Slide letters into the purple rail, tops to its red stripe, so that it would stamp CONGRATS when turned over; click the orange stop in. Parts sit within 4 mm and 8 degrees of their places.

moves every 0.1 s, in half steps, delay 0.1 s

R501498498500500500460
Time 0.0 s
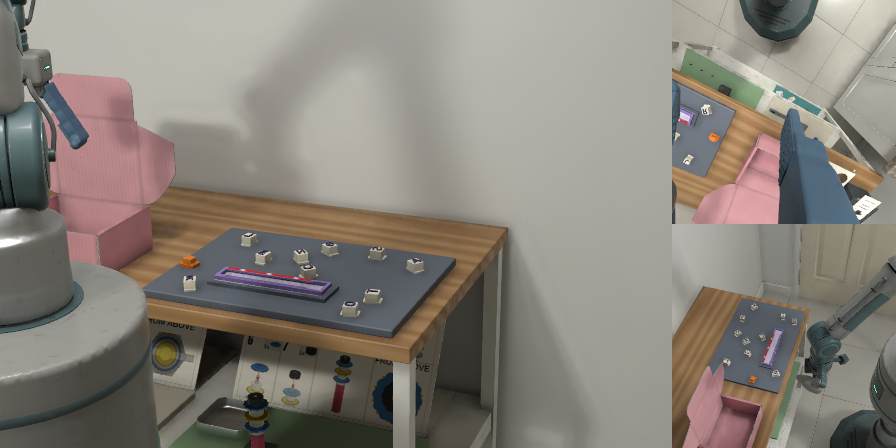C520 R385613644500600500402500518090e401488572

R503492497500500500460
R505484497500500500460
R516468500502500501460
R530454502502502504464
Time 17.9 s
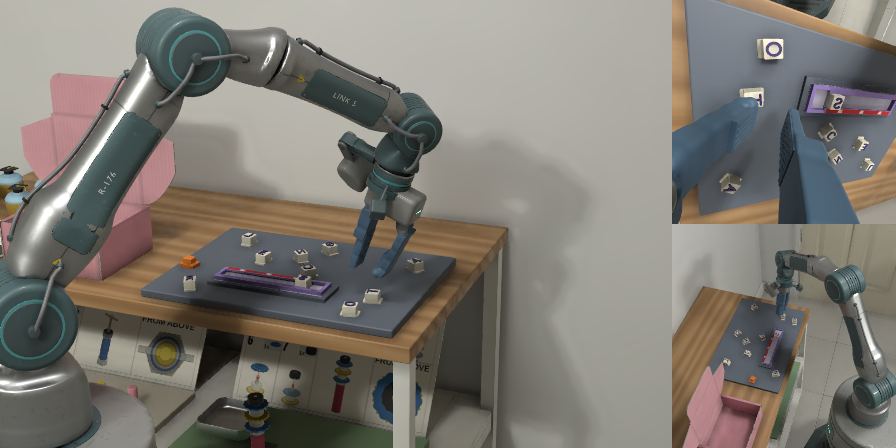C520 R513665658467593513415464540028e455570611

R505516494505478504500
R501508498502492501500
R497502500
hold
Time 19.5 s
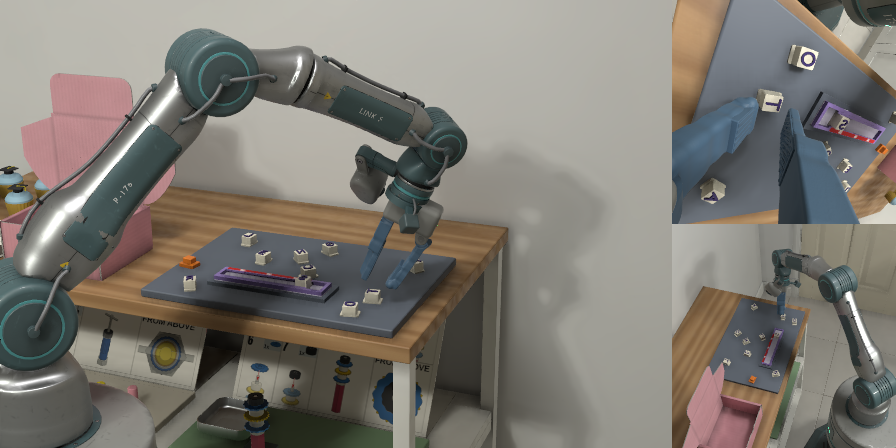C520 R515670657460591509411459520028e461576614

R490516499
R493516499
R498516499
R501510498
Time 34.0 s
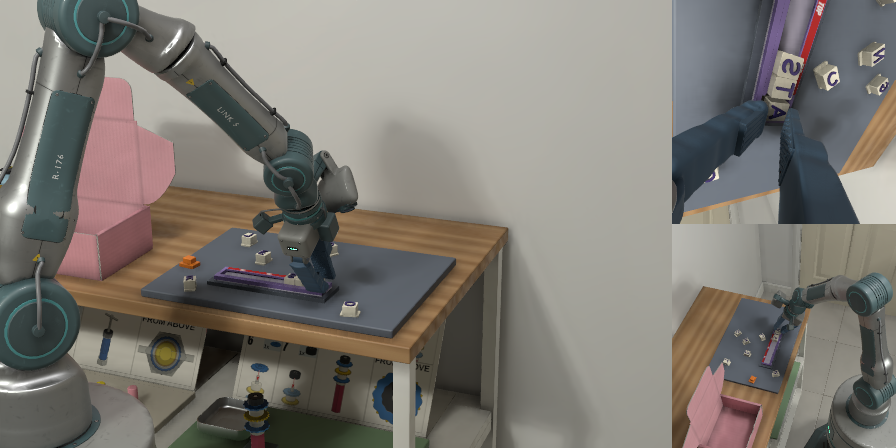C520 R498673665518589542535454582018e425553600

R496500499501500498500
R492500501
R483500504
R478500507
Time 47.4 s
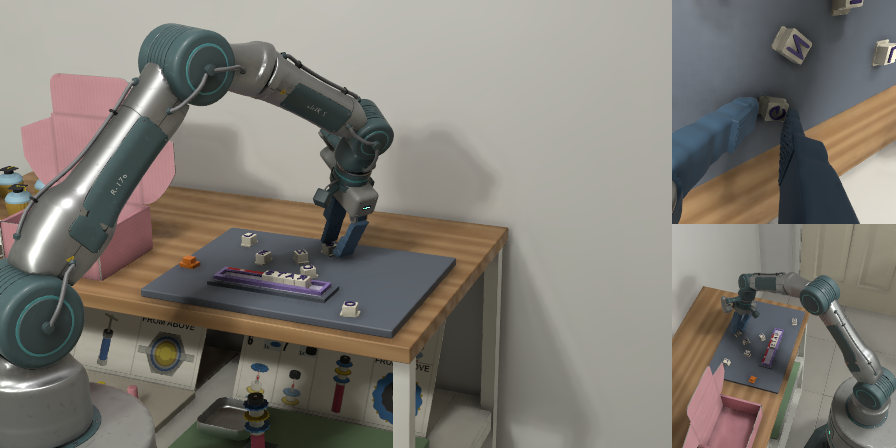C520 R500675711476590536449457574028e450577631

hold
hold
R498498499500500500489
hold
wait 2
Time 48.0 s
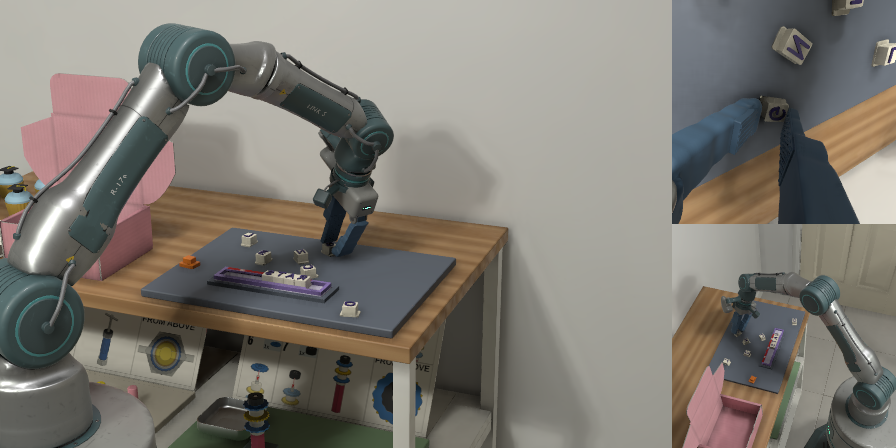C520 R500675711476590536449457574019e451577631

R497492497
R497484497
R497468497
R498452496500502500500
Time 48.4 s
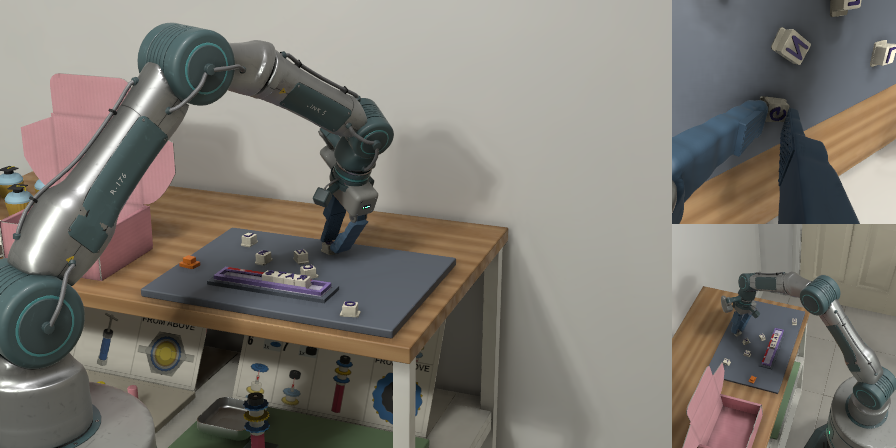C520 R500674711476590536449457574019e450576631

R498452475497516497500
R496470441493534499500
R493484408491554498500
R494494383491572498500
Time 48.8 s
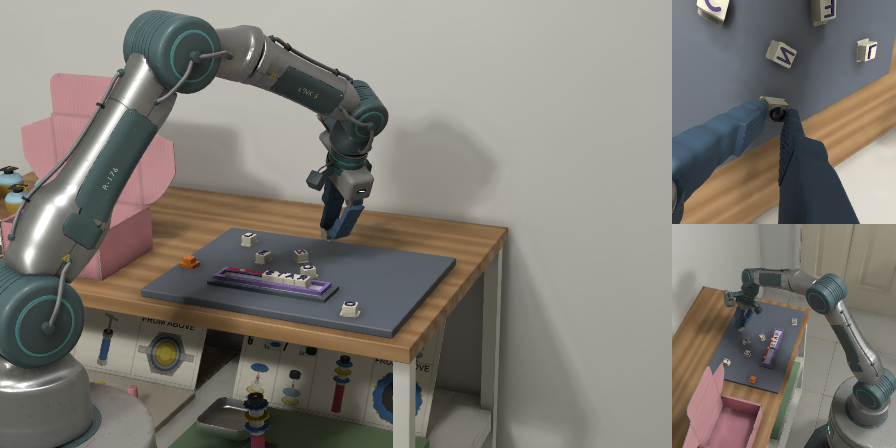C520 R499666703483591537462460583019e442566621

R491496370493580496500
R494500367497582497500
R494504380500574497500
R495508400501562498500
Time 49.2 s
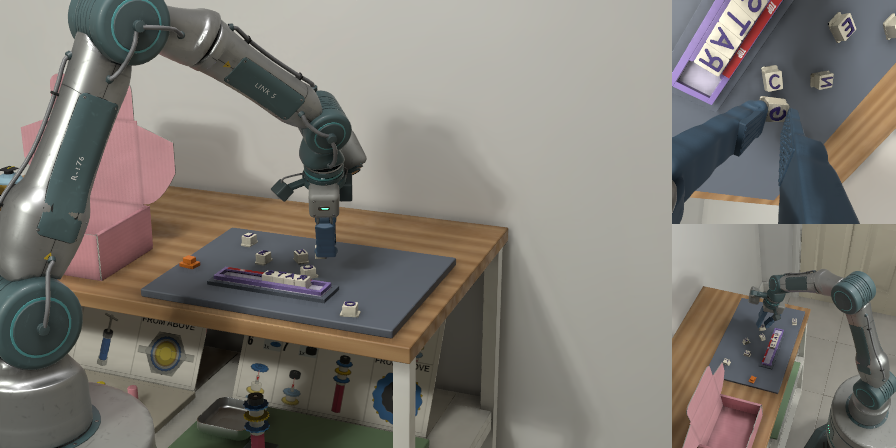C520 R498666676506592538514462591019e427555604

R496508432501542498500
R498506466500520500500
R499504492498506499500
R498502499
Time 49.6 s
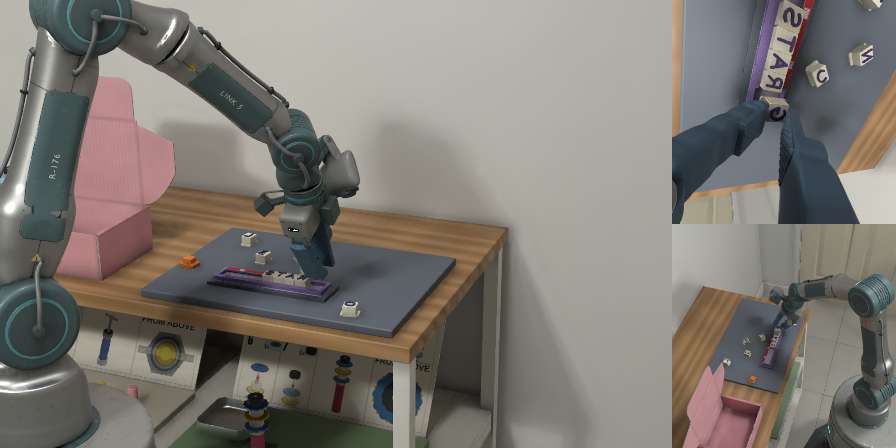C520 R498667664516592537536460584019e423552600

hold
hold
R497504497499500502500
R497510497496500502500
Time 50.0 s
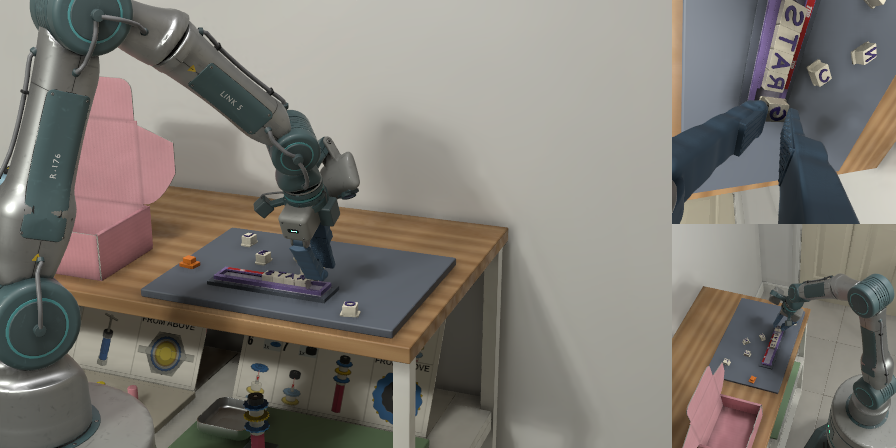C520 R498668664516592536537460584019e423553600

R497512497
R496510499
R497508497
R498504499
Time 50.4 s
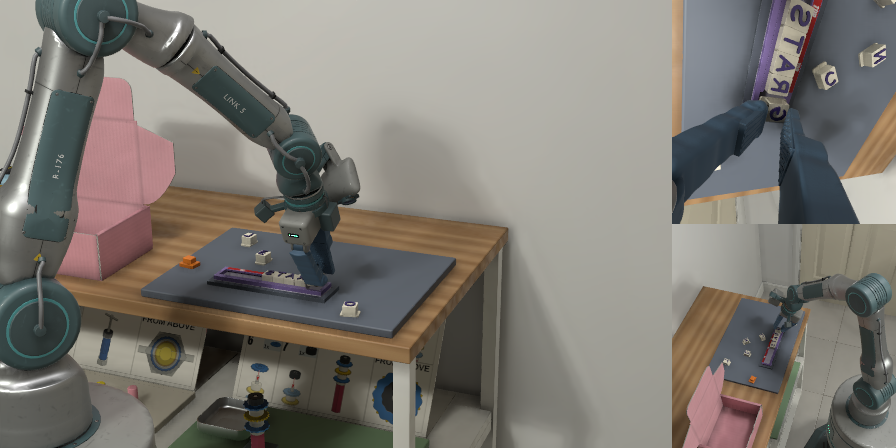C520 R497671664516593534537462585019e425553601

R500502500
R500500503
R499500502504500498500
R496502499508500497500
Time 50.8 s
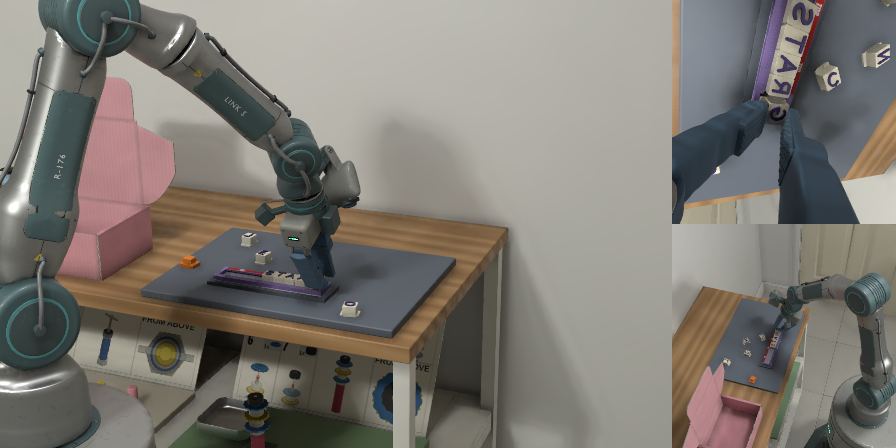C520 R498672665516593534537462585019e425553602

R495502496511500496500
R498502496510500495500
R498502496505500497500
R497500497504500498500
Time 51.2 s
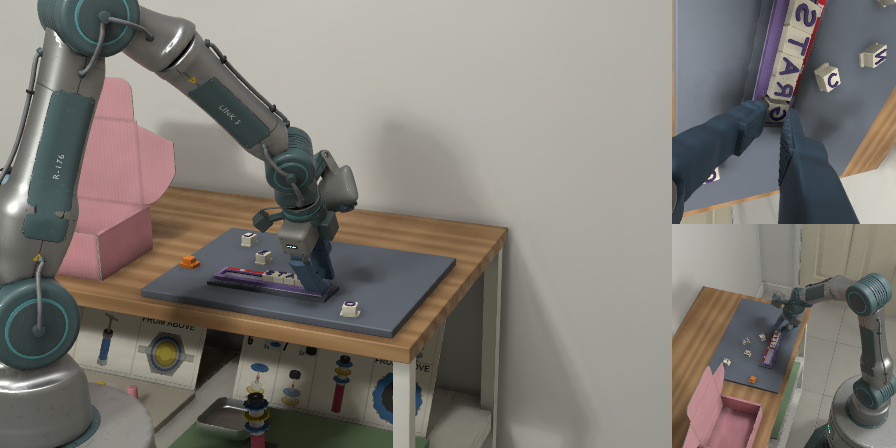C520 R498673665518590540536456582019e425553601

hold
R497500497500500500500
hold
hold
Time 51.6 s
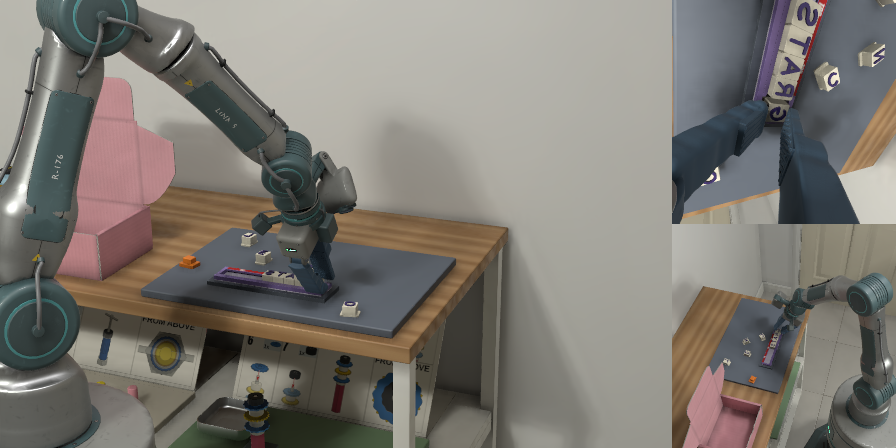C520 R497673664519589542535454581019e425553600

R496500499
R492500501
R483500504
R475500507
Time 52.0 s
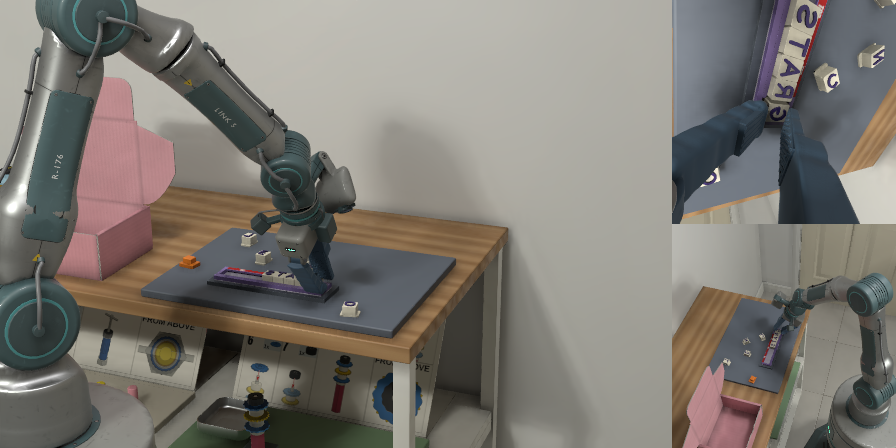C520 R497673665519589542535454581019e424553600

R474500509
R475500507
R483500504
R490500502499500502506
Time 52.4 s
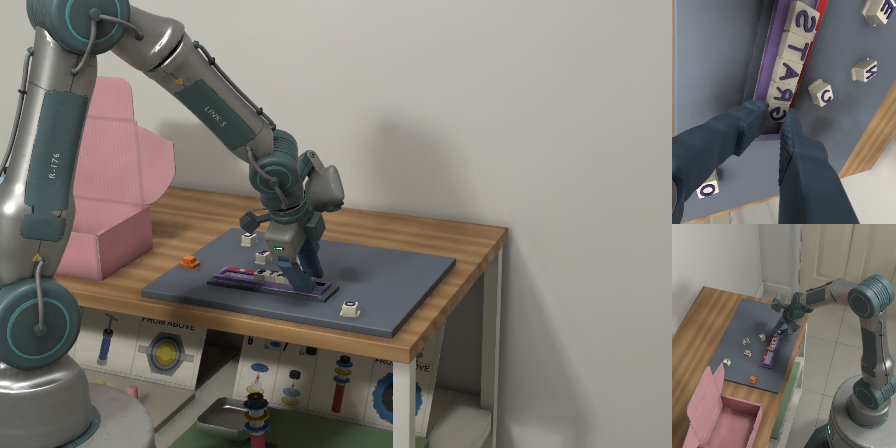C520 R492673667519589542535454581019e422552600

hold
hold
hold
hold
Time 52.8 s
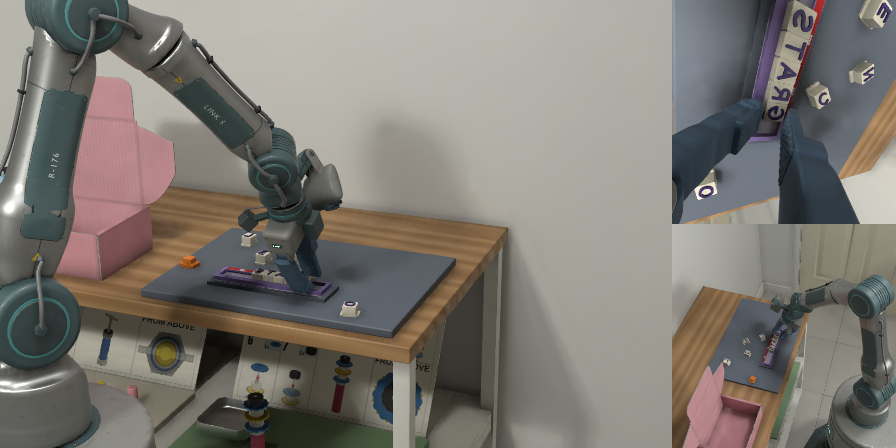C520 R492673667519589541536455582023e422552600

R495500496
R495496496
hold
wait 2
R497490500
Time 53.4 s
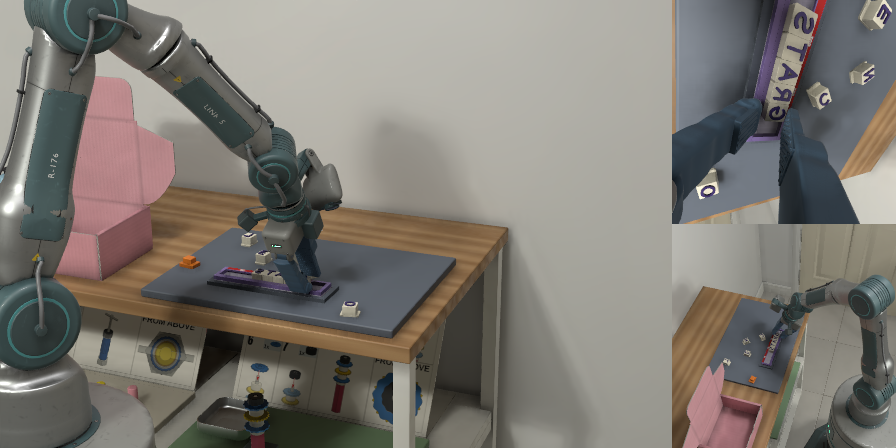C520 R492673667518589541536455582024e421552600

R499482502501498498500
R498468506501494498500
R495462517497488500503
R492470552494468500500
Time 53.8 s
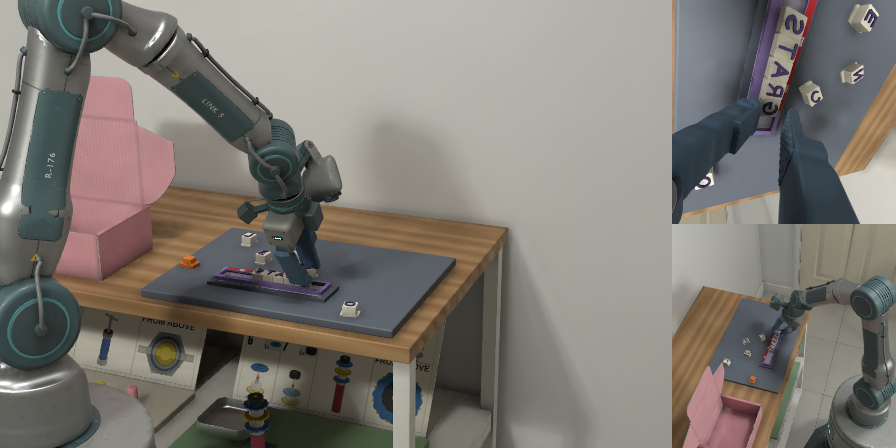C520 R491667669517589542532455583025e419551599

R491484586492446501500
R489498607493430502500
R485502612499426502500
R485508602503432503500
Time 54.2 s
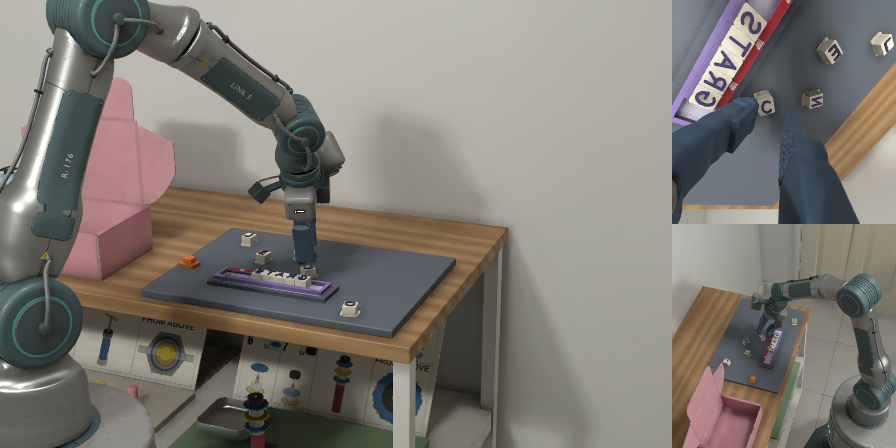C520 R490666686500592540497460592028e426555607

R487512584506444502500
R492510552504464501500
R496504520
R496500502503496500500
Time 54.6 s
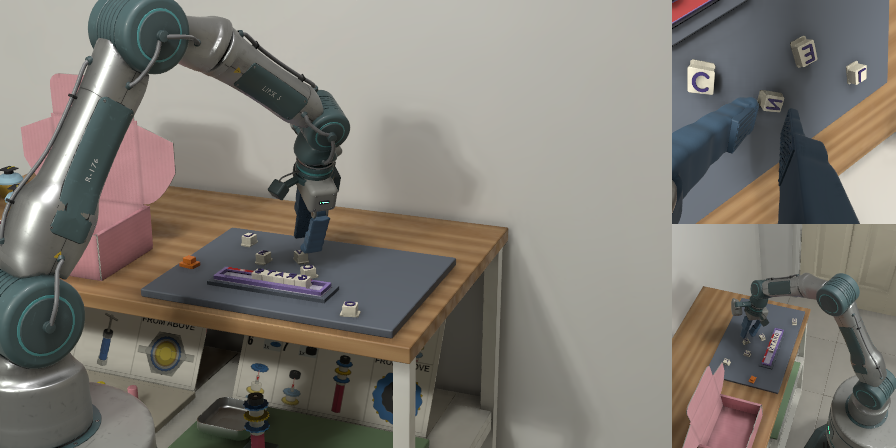C520 R488668702485591538467459585028e436563620

R497500497503500500500
hold
hold
R497502500
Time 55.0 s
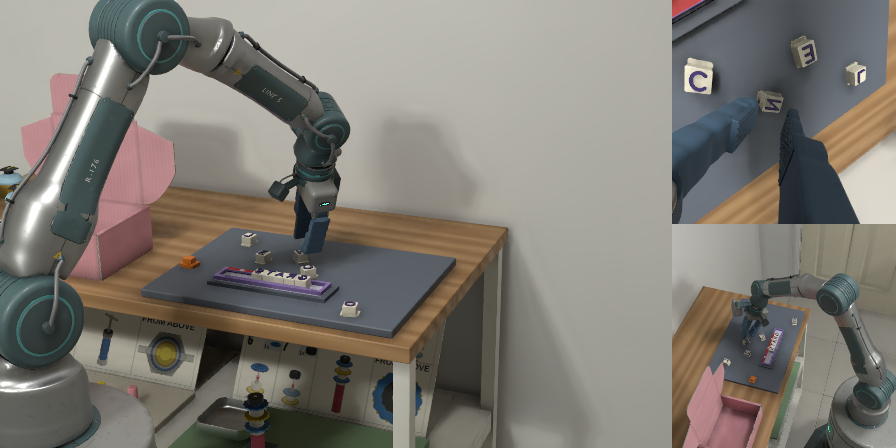C520 R488669702485591539466458584028e437563620

R497506503500502500500
R498514506
R496518507500504500500
R496518505
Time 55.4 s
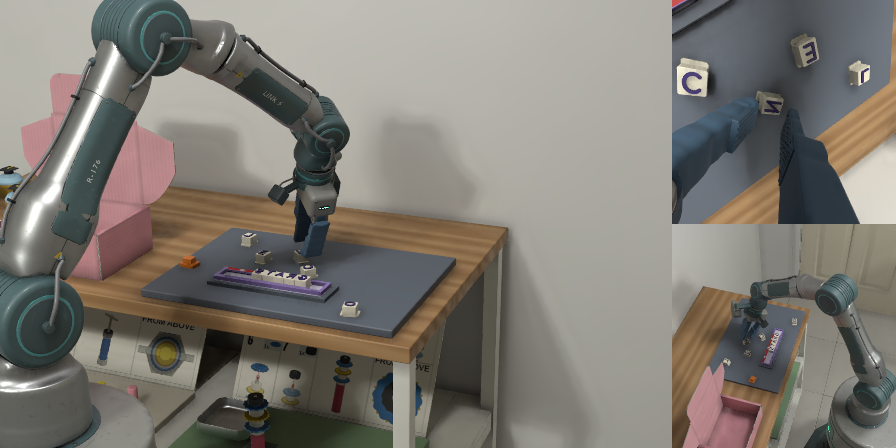C520 R488672703486591539468458585028e438564622

R497514500
R498510496
R500504494
hold
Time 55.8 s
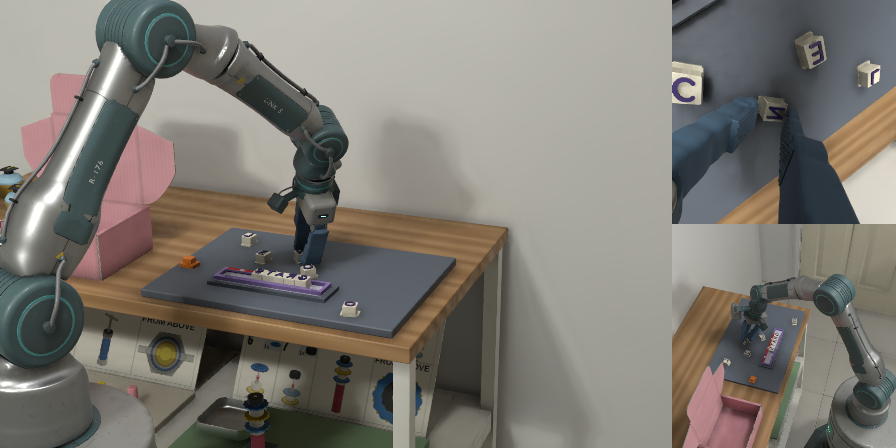C520 R488675703486591539468458585028e439565623

R500498497
hold
hold
R497498497501500498489
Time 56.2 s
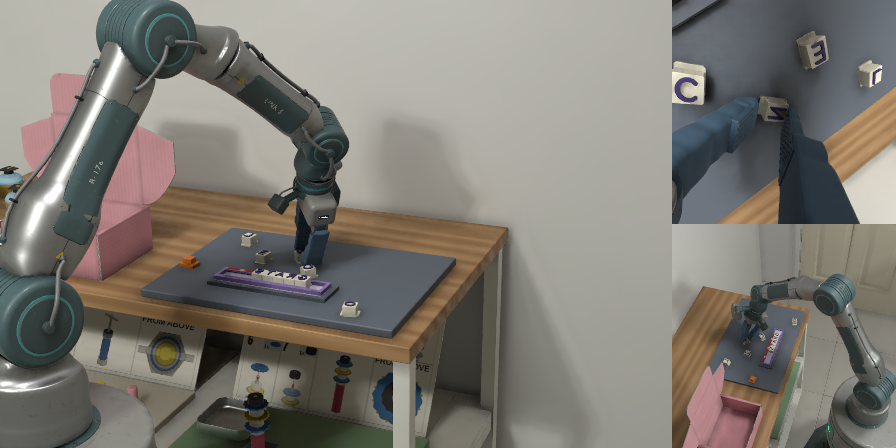C520 R488675703486591540469458585028e439565622

hold
R497498497500500500500
hold
R498496499
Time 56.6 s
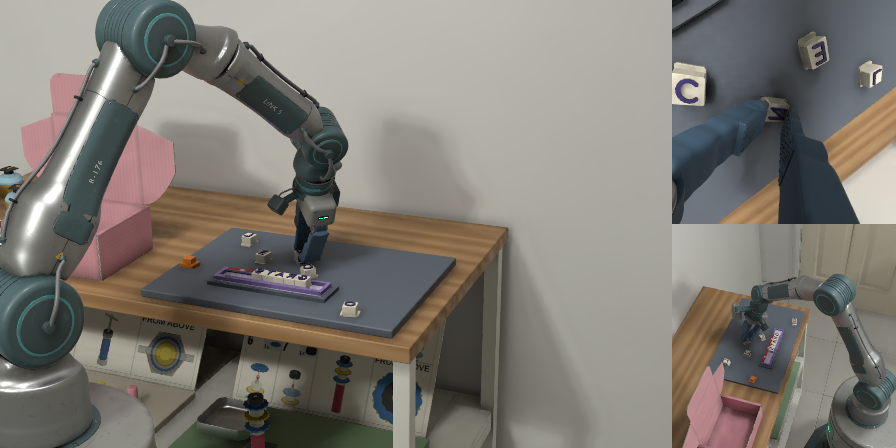C520 R488675703486591540469458585019e439565622

R498488499
R498476499
R497460497
R499450492500506500500
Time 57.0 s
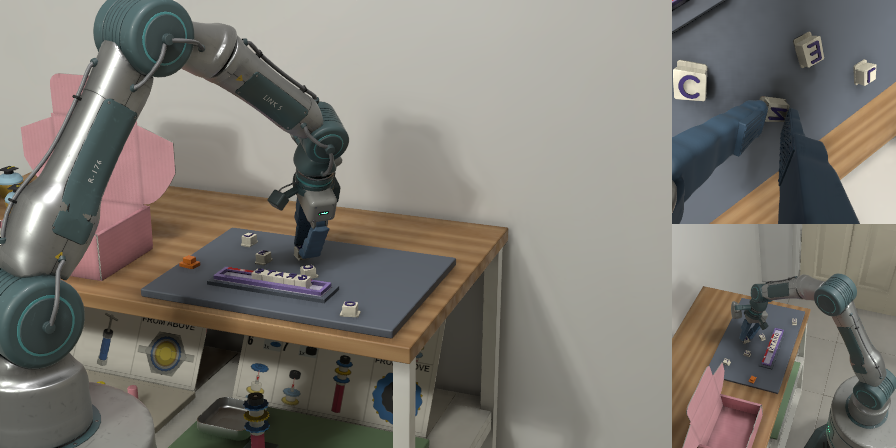C520 R488672703486591540468458585019e438564622

R506458466497518500500
R514476438494534500500
R520490414493548499500
R523496398493556499500
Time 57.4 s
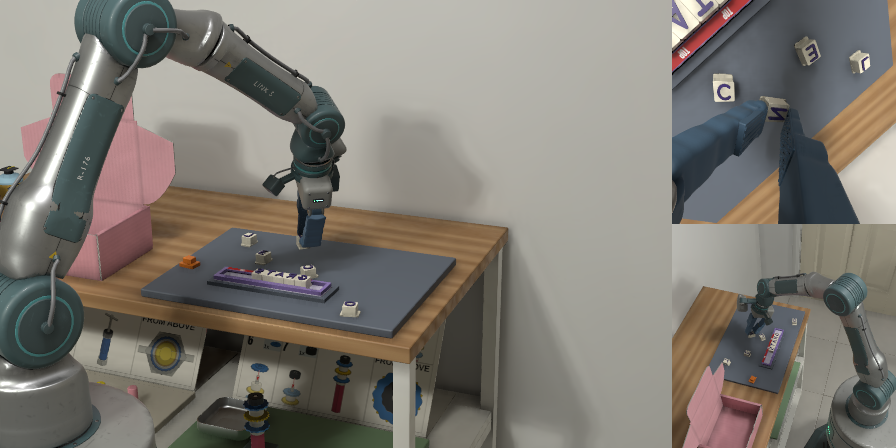C520 R490665694493592539484460590019e433560615

R524500394494562500500
R524502394497560500500
R521506409498552499500
R515510431500540497500
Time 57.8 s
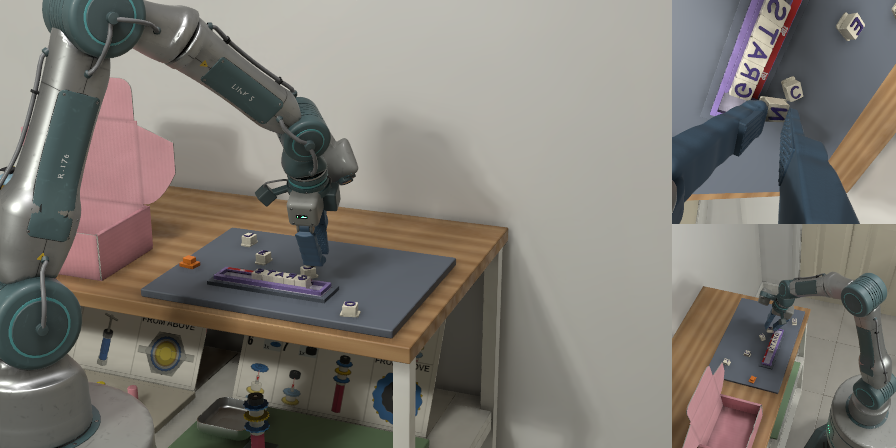C520 R496666670511592537528462588019e424553602

R507510461498524499500
R502504483
hold
R500498497498500499500
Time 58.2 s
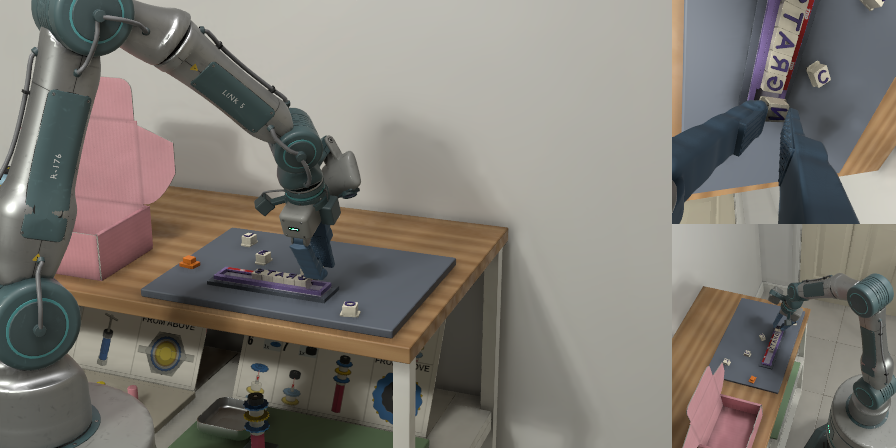C520 R497668665515592535537462585019e423553600

R498498499
hold
hold
R497504497497500500500
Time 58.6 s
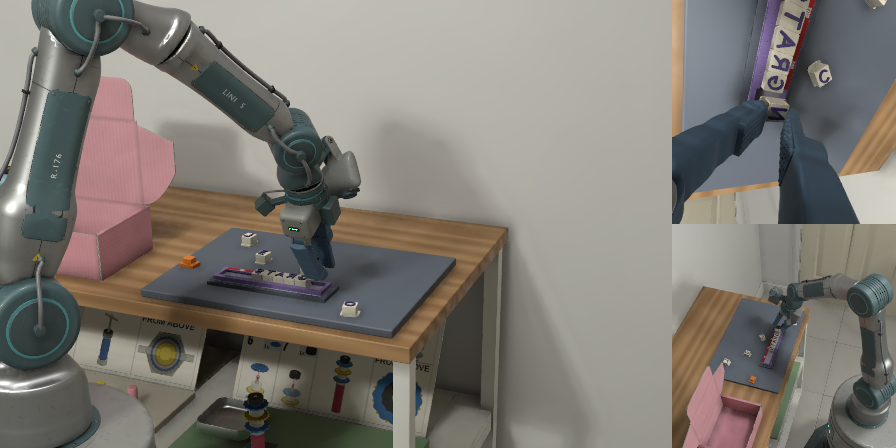C520 R498668665515593535537462585019e423553600

R497510497
R498512499499500502500
R498510499
R497508497
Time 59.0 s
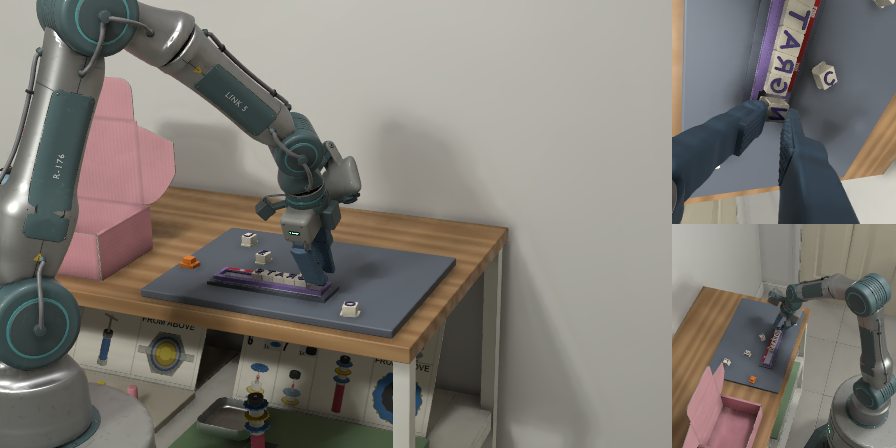C520 R498671665514593533537464585019e425553602

R497506497
R498502499
R499500502
R499500502504500498500
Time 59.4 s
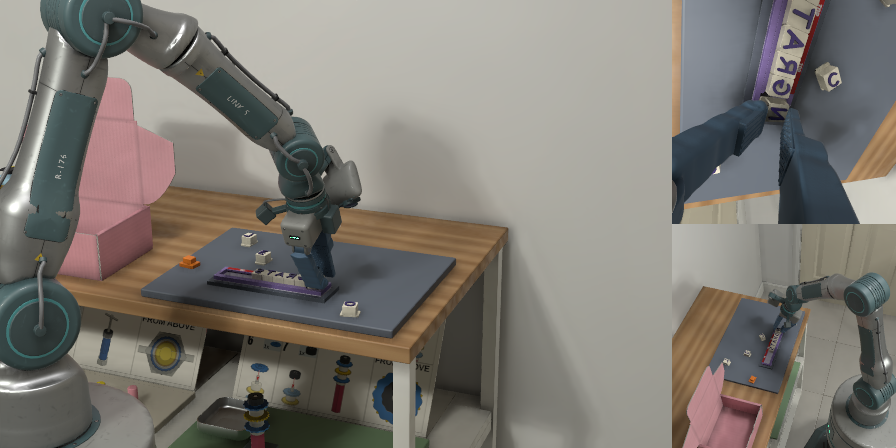C520 R498672665514593533537464585019e426554602

R498500499508500497500
R498500496511500494500
R495502496510500495500
R497502497505500497500
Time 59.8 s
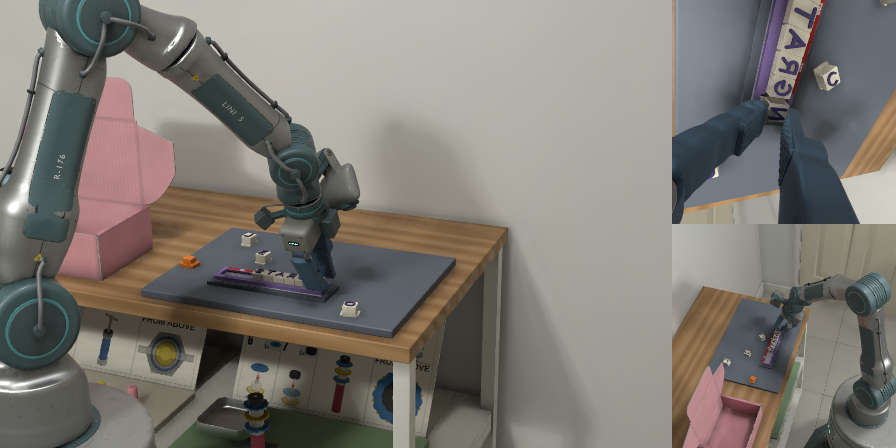C520 R497673665517590539536457583019e425553601

R498500499
hold
R497498497
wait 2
R496498499
R492498501
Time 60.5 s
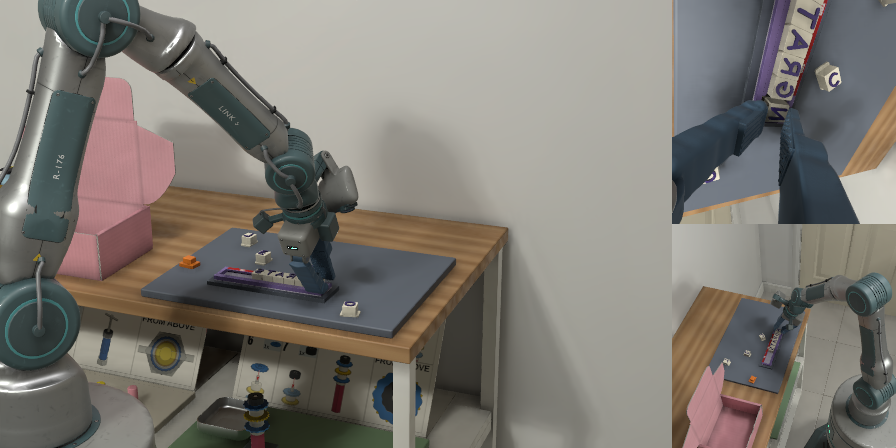C520 R498673664518590540536456582019e425553601

R483498504
R476498509
R474498509
R478498507
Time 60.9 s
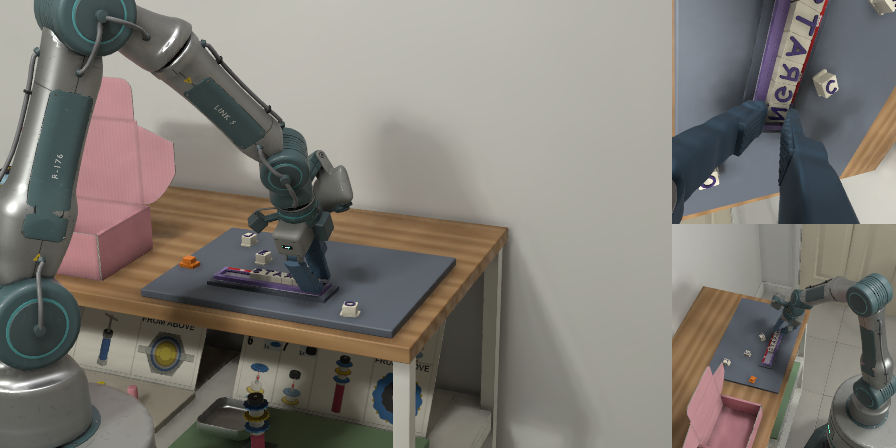C520 R495673666518590540536456582019e423553601

R486498504
R493498502500500500505
hold
hold
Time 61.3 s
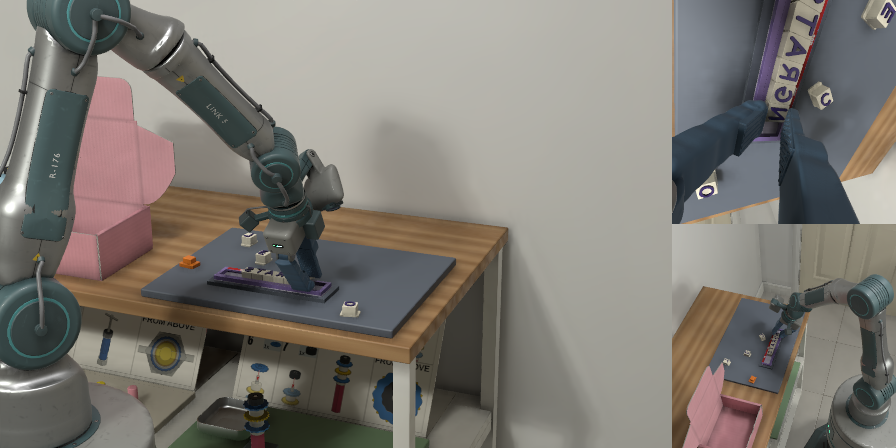C520 R492673667518590540536456582023e422552601

hold
hold
R497498497
R497496497
R497496497
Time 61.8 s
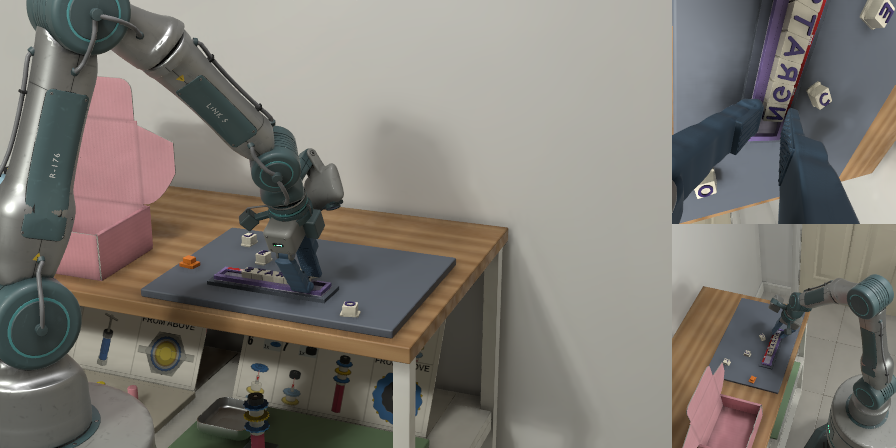C520 R492673667518590540536456583024e422552600

R497496497
hold
hold
R498490499
R498482499
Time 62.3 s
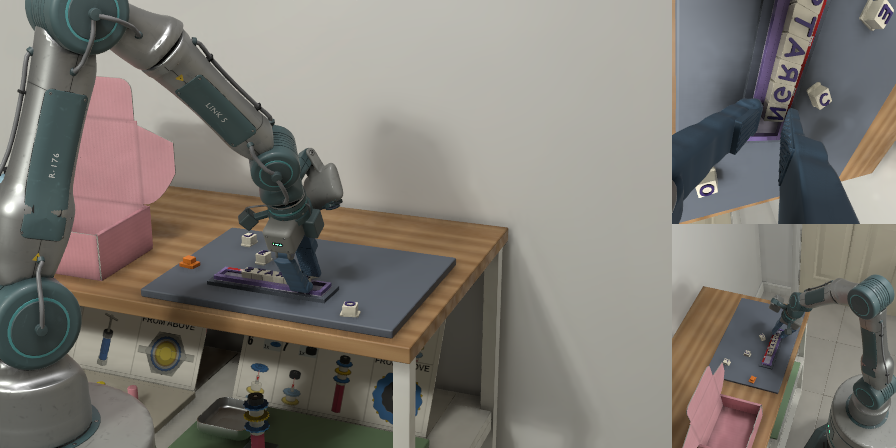C520 R492673667518590540536456583024e421552600

R500468497500502500500
R502462494500508503504
R510470482498526506500
R518484468493544508500
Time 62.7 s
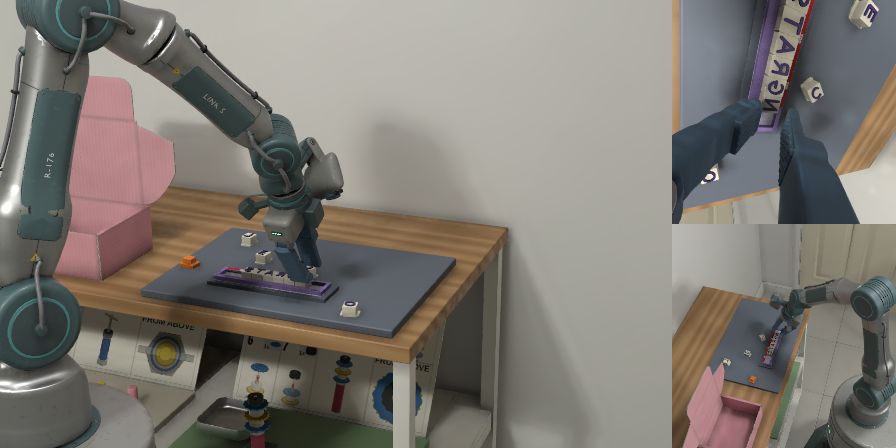C520 R492667666518590539538457582024e419551598

R525494456492562509500
R532498448491574511500
R534498442492580506500
R536498441493584502500
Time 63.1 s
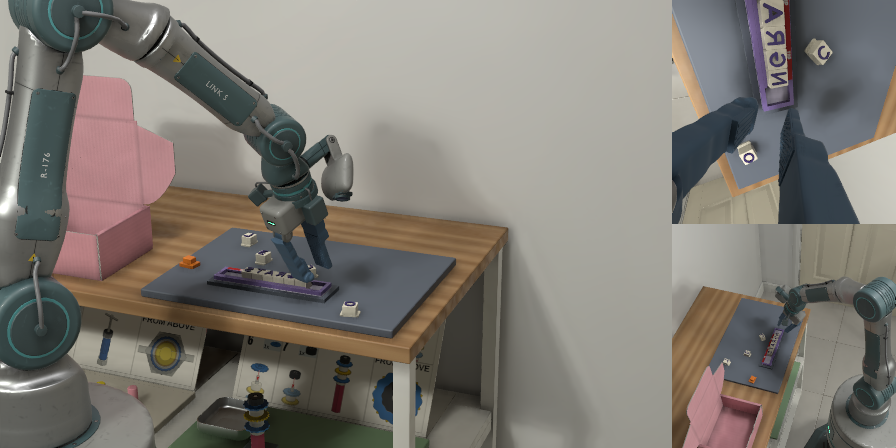C520 R498666658525593526572464560028e418551597

R533500441495584496500
R536502441497586492500
R531508447498574490500
R524514460498556490500
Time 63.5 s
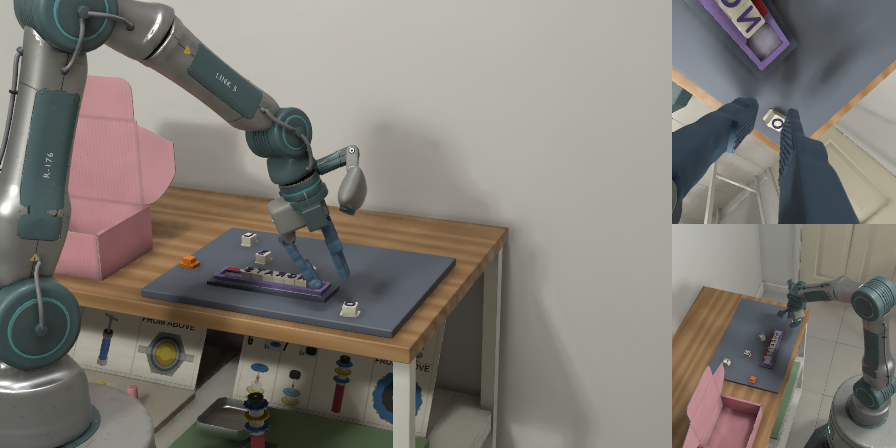C520 R507666644536593501593464502028e420552599

R512514474498534493500
R505508488500516494500
R498502496
hold
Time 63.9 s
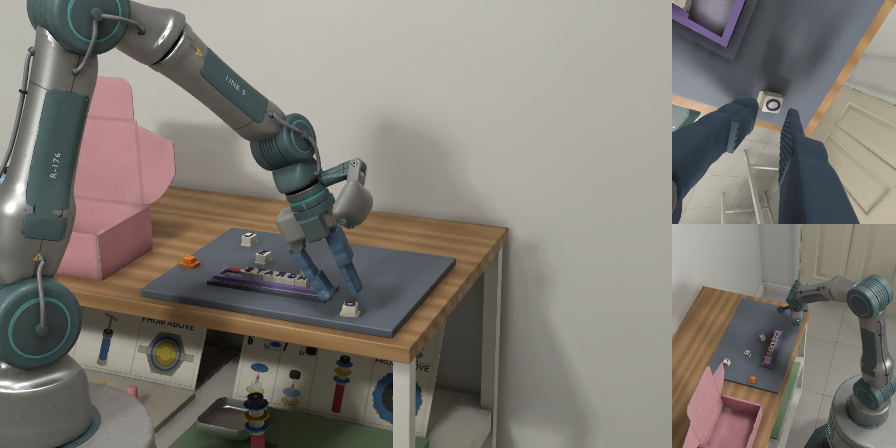C520 R509669640540591493590459482028e422552601

hold
R498500499
R500504497
R503508497
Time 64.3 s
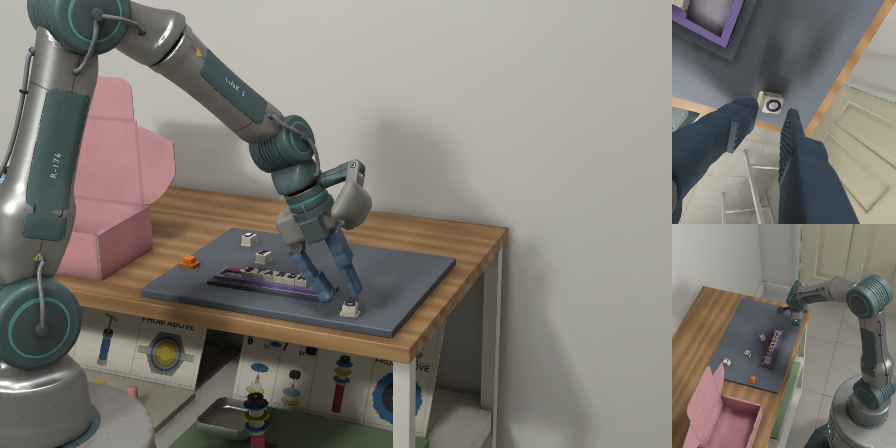C520 R509670640540591493590459482028e422553601

R504512495
R507516495499502502500
R503518497
R498516499500500500500
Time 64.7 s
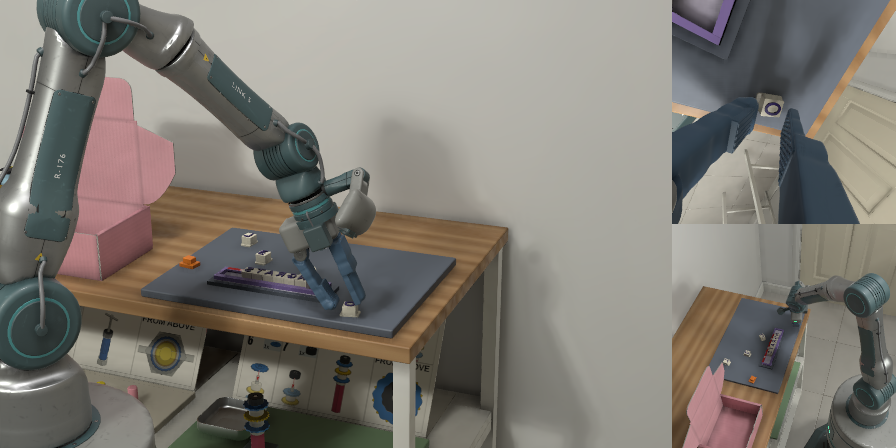C520 R511673639539592492590460481028e425553602

R494510498
R494504498
R496500499
hold
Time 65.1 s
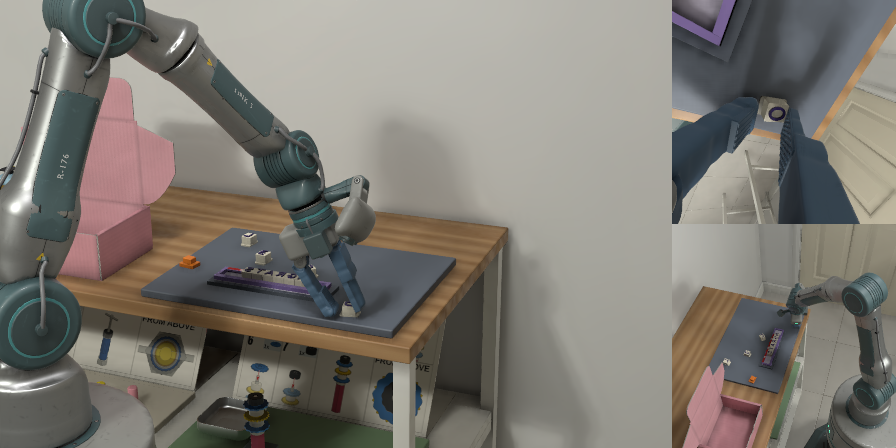C520 R510675639540592492590460482028e426554603

hold
hold
R497498497500500500489
hold
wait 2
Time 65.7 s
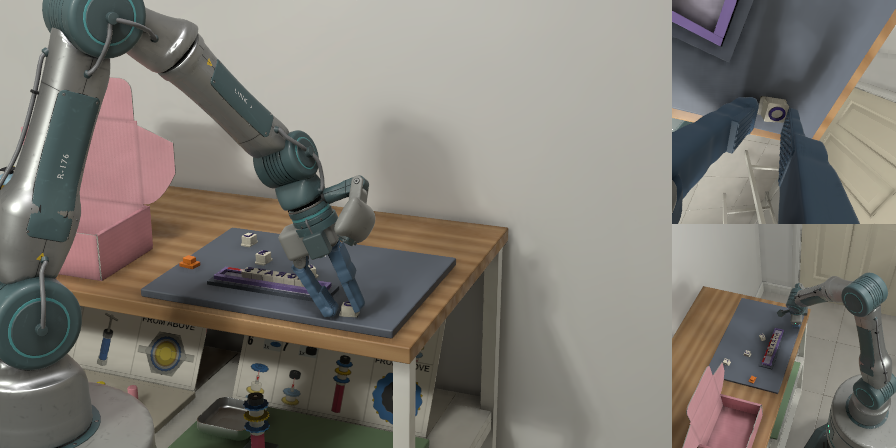C520 R510675639539592492590460482020e426554603

R498494499
R498486499
R497476500
R497460500500498500500
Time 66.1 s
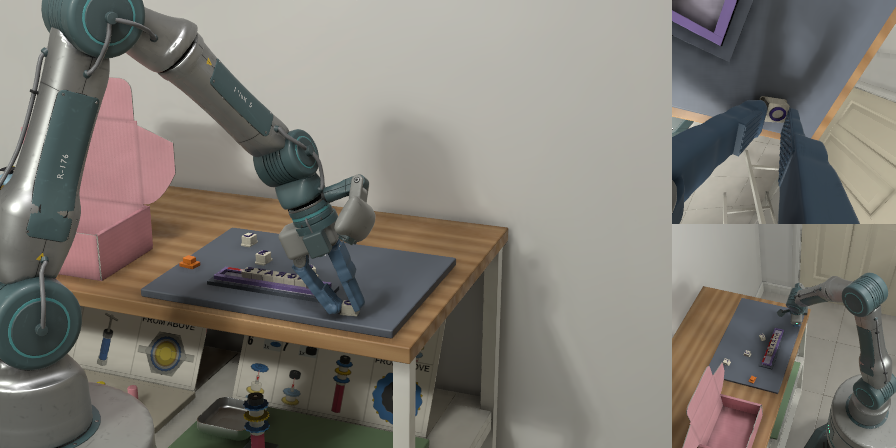C520 R510674639539592492590460482019e425553603

R497450503499492502500
R492460515498478506500
R485480527498458509500
R477494541498434511500
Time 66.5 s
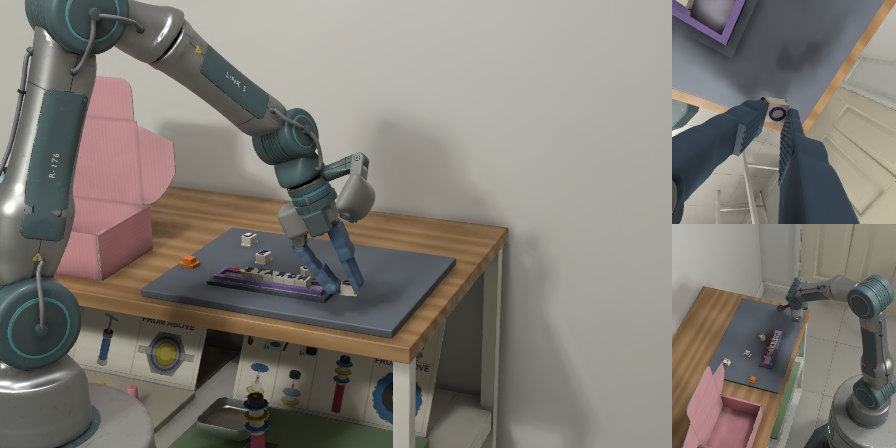C520 R509666642537593495592462493019e421552600

R472496550497418513500
R470496556499410510500
R470498559503408505500
R468500557507408501500
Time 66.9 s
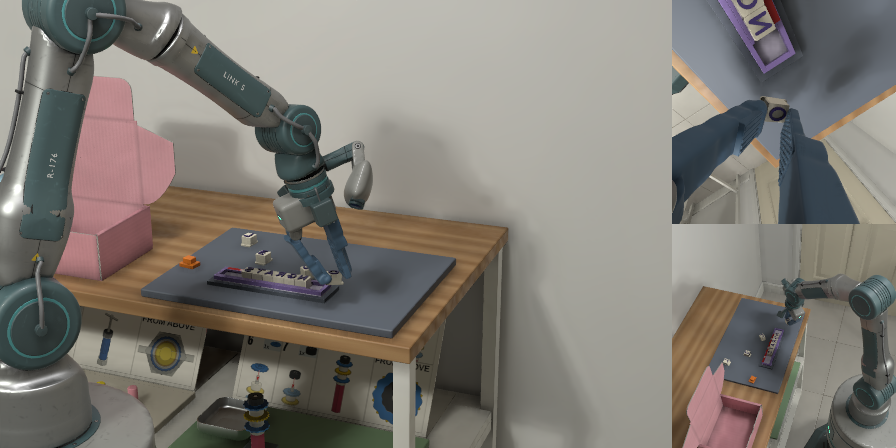C520 R504666653527595513582470548019e421552600

R471502554508414497500
R476506543508432497500
R482510530508452497500
R490508515505474497500
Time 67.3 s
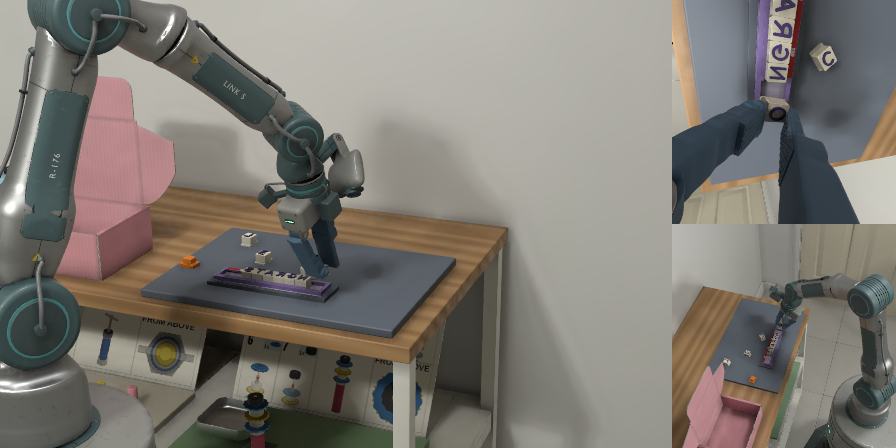C520 R498667663516594530544466583019e423553601

R495504503
R496500499502498501500
hold
hold
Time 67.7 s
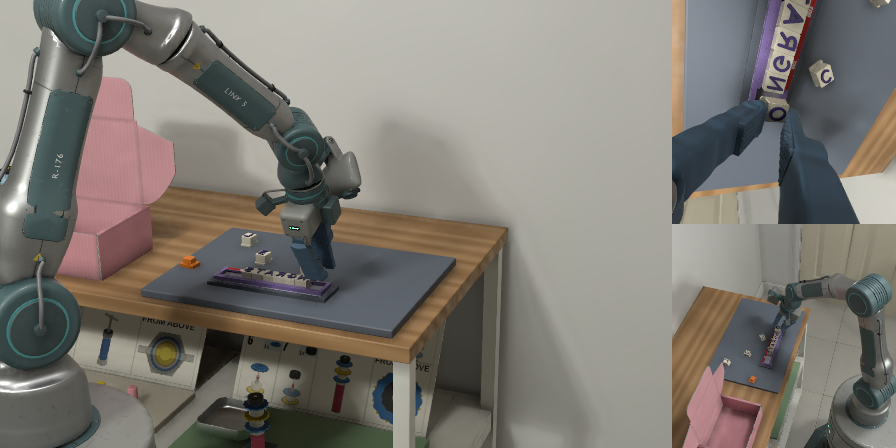C520 R498668665515593532537464586019e424553601

hold
R497502497497500500500
R497508497
R498512499497500500500
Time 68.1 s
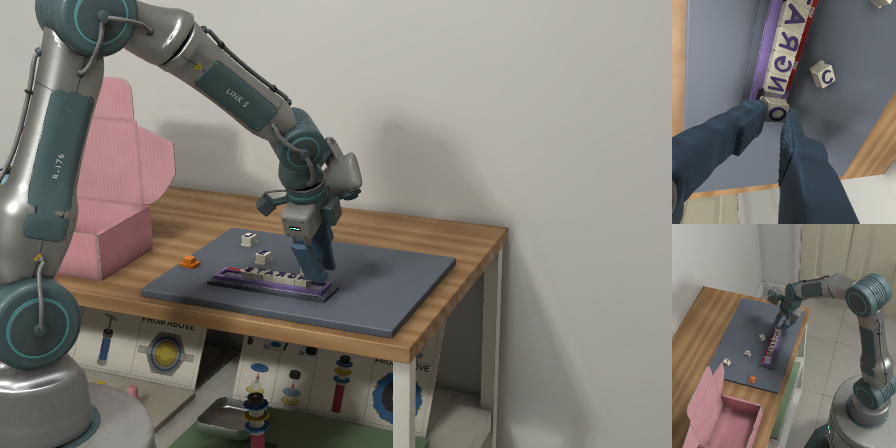C520 R498669664514594531537466586019e425553602

R497512497
R497508497
R498504499
R499502502
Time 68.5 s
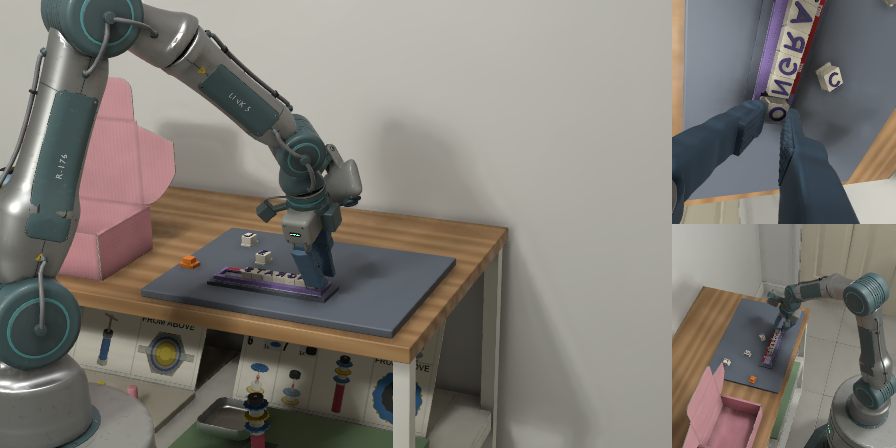C520 R498672664514594531538466586019e426554602

R500500503
R499500502504500498500
R497500497508500497500
R497500497510500495500
